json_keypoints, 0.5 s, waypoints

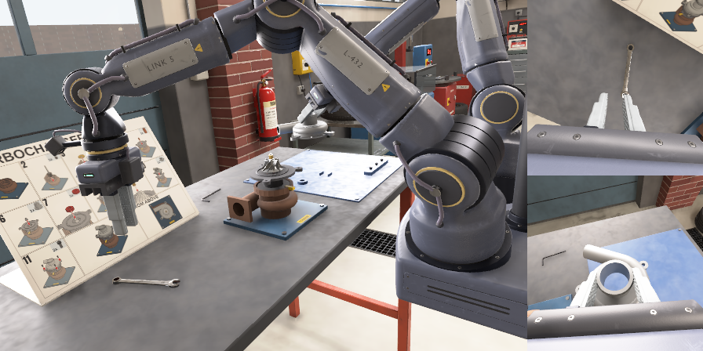R 515 -137 203, 75 -15 -64, -19 -98 0, 49. L 509 480 139, 0 -1 -100, 43 -90 1, 22. Base. Camera -55 775 394, 61 -73 -32, -78 -61 -10
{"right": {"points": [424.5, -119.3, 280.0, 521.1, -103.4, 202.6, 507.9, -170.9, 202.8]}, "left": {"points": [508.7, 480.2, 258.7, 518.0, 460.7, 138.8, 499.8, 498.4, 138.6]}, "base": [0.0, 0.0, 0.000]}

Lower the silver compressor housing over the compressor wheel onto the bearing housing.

{"right": {"points": [398.8, 26.0, 343.8, 478.4, 78.1, 266.6, 493.7, 30.7, 266.5]}, "left": {"points": [508.6, 480.3, 258.6, 517.9, 460.8, 138.7, 499.8, 498.5, 138.5]}, "base": [0.0, -0.1, 0.000]}
